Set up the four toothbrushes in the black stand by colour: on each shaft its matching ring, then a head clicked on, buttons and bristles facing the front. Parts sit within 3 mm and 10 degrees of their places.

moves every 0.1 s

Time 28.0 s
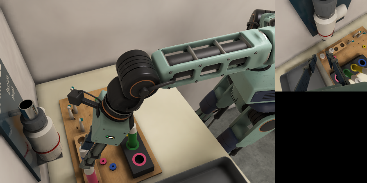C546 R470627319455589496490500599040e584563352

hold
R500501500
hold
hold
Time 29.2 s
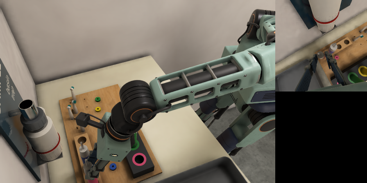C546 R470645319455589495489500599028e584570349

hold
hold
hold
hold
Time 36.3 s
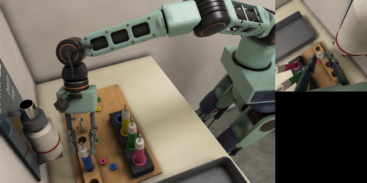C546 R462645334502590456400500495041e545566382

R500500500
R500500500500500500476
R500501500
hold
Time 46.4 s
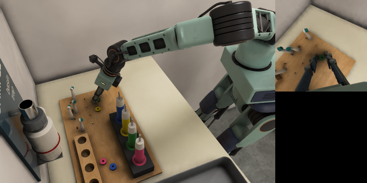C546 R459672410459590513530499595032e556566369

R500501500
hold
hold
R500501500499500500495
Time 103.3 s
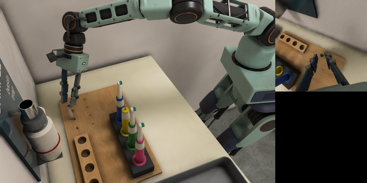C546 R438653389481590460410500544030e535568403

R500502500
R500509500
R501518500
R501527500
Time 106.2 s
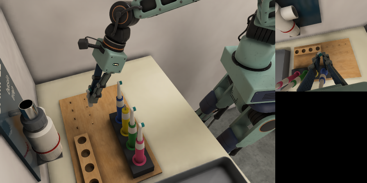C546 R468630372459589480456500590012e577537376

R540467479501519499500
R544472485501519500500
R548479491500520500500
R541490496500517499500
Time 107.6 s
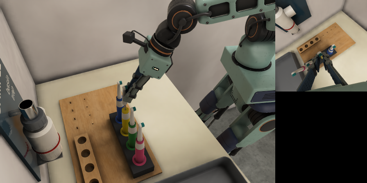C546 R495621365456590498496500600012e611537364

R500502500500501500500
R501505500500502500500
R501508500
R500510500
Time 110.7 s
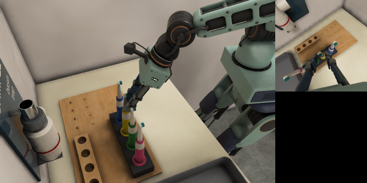C546 R495630365455589499498499600031e610539362

R510494502500497500500
R520487505500494499500
R529480509500492499500
R531479510500491499500e529479524
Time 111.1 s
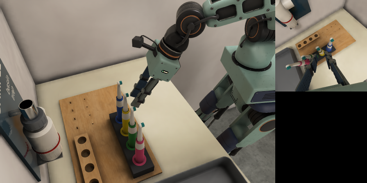C546 R503624367456590496490500600031e616533368

R521488507500494499500e521495507
R508496502e511513486
Re505522476
Re503525475
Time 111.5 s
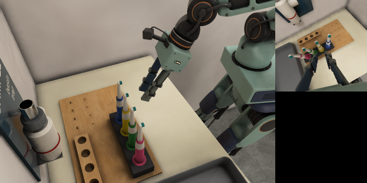C546 R508621369457590493485500599031e623535366

Re502527475
Re501528476
R499500500e500530476
R499500500500500500540e499530478
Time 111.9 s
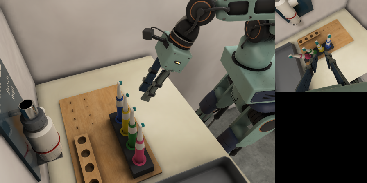C546 R508621369457590494485500599031e623547355

R510494504500497500540e507517489
R526483510500492499540e521496506
R536476515500489499540e528483517
R534477515500489499540
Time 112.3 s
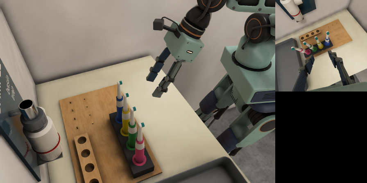C546 R517615372458590489475500597067e631549356

R527482512500491499533
R519488508500492498500e511493508
R510494505501495499500e503500501
R503498502501498499500e500501499
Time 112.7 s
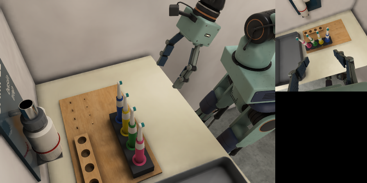C546 R526609376460590485464500593100e637545360

hold
hold
hold
hold
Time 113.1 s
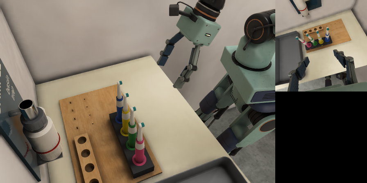C546 R526609376461591485464500593100e637545360

hold
hold
hold
hold
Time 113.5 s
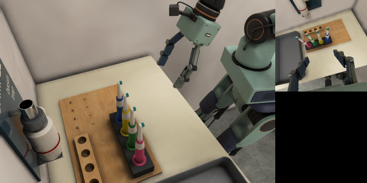C546 R526609376461591485464500593100e637545360

hold
hold
hold
hold
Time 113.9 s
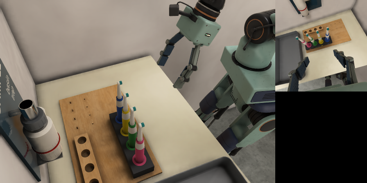C546 R526609376461591485464500593100e637545360

done
